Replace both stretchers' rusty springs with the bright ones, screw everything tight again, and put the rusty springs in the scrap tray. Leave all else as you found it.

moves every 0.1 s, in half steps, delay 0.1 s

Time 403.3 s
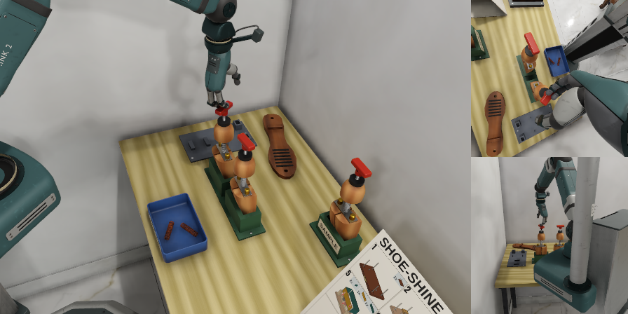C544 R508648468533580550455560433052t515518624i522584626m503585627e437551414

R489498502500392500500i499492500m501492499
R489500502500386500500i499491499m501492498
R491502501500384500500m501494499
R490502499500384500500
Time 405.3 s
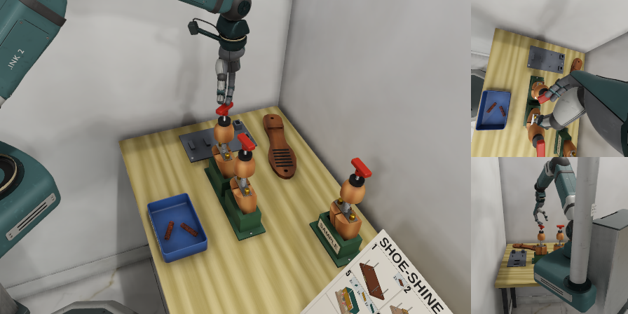C544 R503649460489580441515560579044t515518624i521576625m504576625e442557417

R499502498500488500500
R499506498500478500500
R500512500500484500500
R500518500500496500500
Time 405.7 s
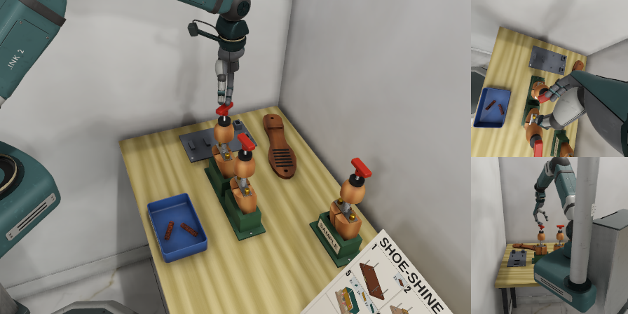C544 R503649459494580440509560579044t515518624i521576625m504576625e442557417

R500516500500512500500
R497516499498530501500
R496516500499558503500i500503501m500504501
R494516501499582503500i500505501m499506502
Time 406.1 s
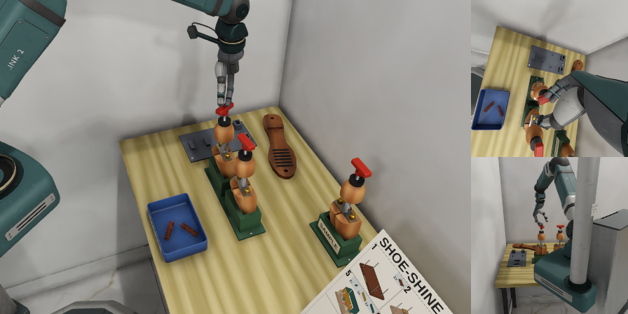C544 R503651460490580441515559579040t515518624i521573625m504572624e442557418

R494514501498602504500i500506501m499507502
R494514501498614504500i500508501m499509502
R493514504498618504500i500508501
R494514506498618504500i500509501m499510502
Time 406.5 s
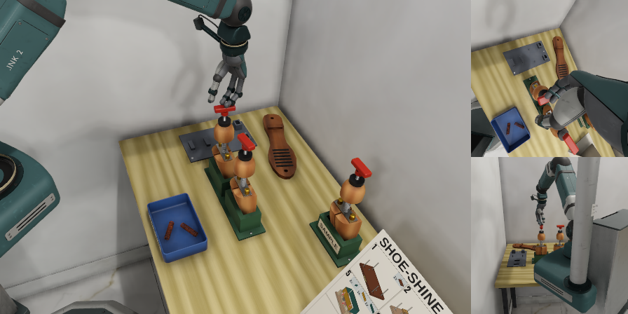C544 R500651462455581463563559551039t515518624i521572625m504572624e443556416

R497516507498618504500i501509501m499510502
R500516507498620504500i501510501m499510502
R501516506499620506500m499511502
R501516506499618506500i501510501
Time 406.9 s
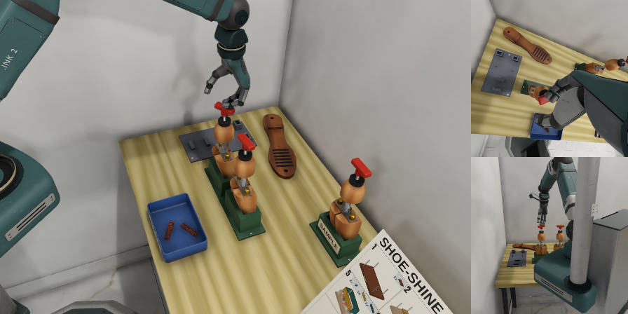C544 R500651466442581512580559487041t515518624i521573625m504573625e441554414

R503516505498618504500i501511501m499511502
R505518504498618504500m499511502
R507518503498618504500i501511501m499511502
R507518503499618503500m499512502
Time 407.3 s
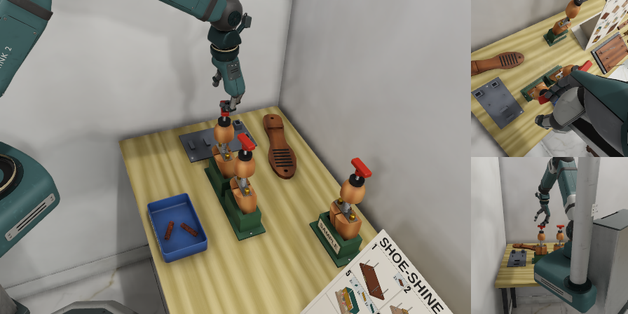C544 R503650468470580553541560432041t515518624i521574625m504574625e439552413

R507518500499618503500i501512500
R506518499499616503500m499512502
R505518497499602503500i501512500
R505516497498582501500m499512502
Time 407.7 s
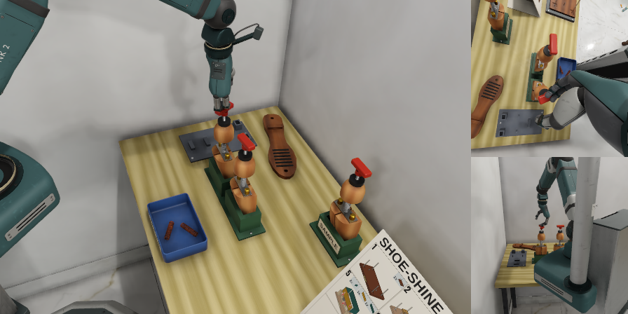C544 R506650468519580557475561424042t515518624i521575625m504575625e437551413

R507506503500550500500i501512501
R507494507500518500500m499512502
R501490506500482500500
R494492501500450500500
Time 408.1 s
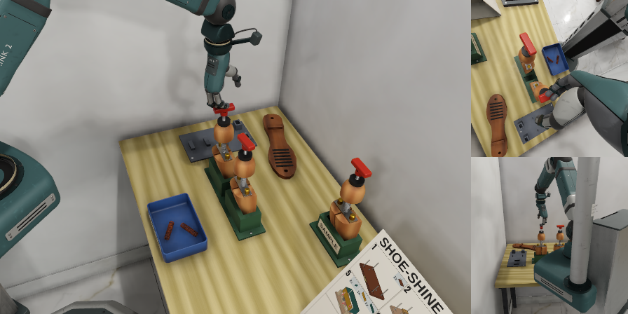C544 R508649468539580546448560439048t515518624i521581626m504581626e437551414

R490494499502420499500i500502500m499502500
R491496501502398499500i500495500m500496499
R492498503500388500500i499491500m501491498
R491500501500384500500i499491499m501491498
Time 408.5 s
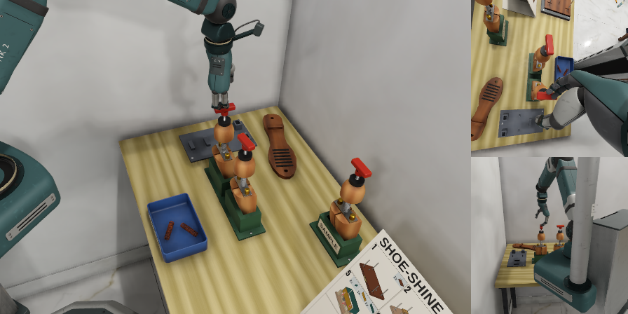C544 R505648469510580559487560421053t515518624i522585626m503585627e437550413

R490500499500384500500
R489500497500384500500i500498500
R491502496500384500500m500499500
R492502495500384500500
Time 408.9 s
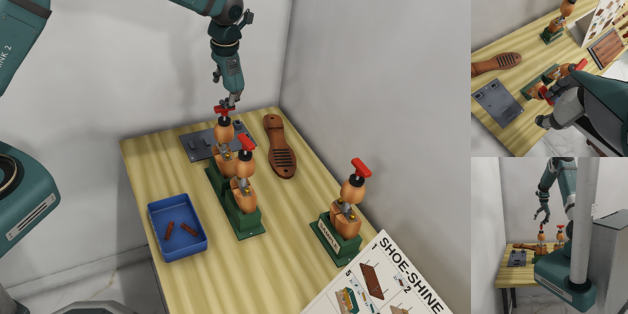C544 R501648468461580546551560438044t515517624i521576625m504577625e439551412

R495502492500382500500
R496500490500382500500
R498500489500384500500
R498502489500384500500
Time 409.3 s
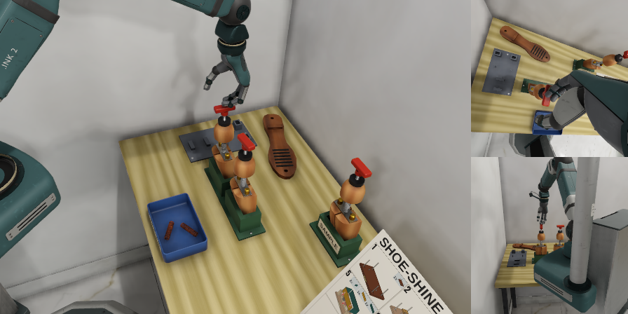C544 R499648465440580500580560499044t515518624i521577626m504576625e441554414

R501502490500384500500
R502500492500384500500
R505500492500384500500
R507502493500382500500
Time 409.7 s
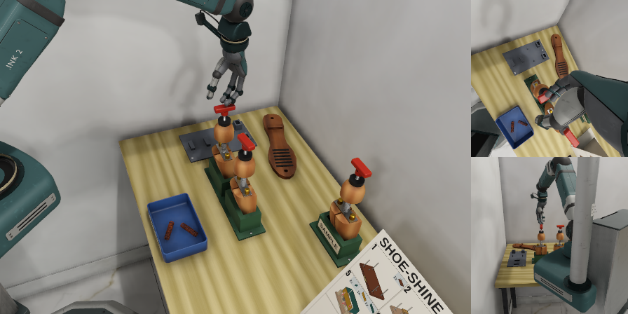C544 R500648461460580455553560560044t515518624i521577626m504576625e442556416

R508502495500384500500
R510500496500384500500
R509500499500384500500
R510502501500384500500
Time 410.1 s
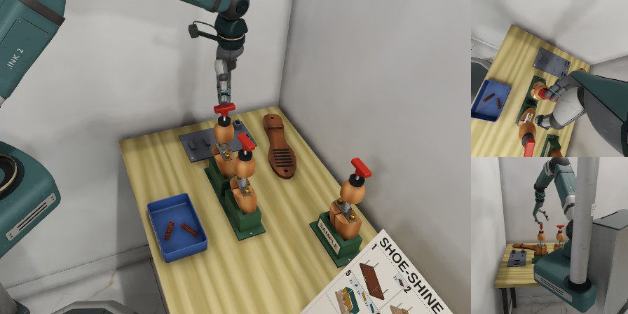C544 R504648459509580441488560579044t515518624i521577626m504576625e441556417

R509502504500384500500
R508500505500384500500
R507500507500384500500
R507500507500384500500
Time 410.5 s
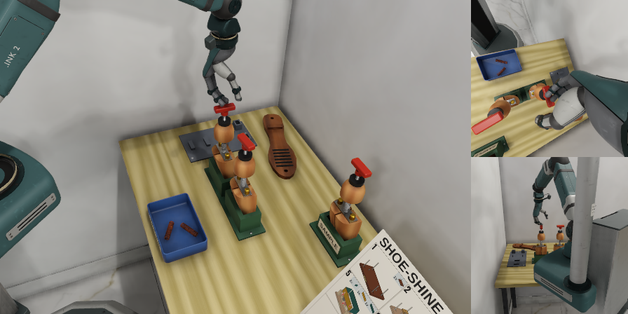C544 R508649461551580468432560543044t515518624i521577626m504576625e439554417

R505500508500390500500
R503500508500400500500
R500502507500422500500
R499502506500446500500
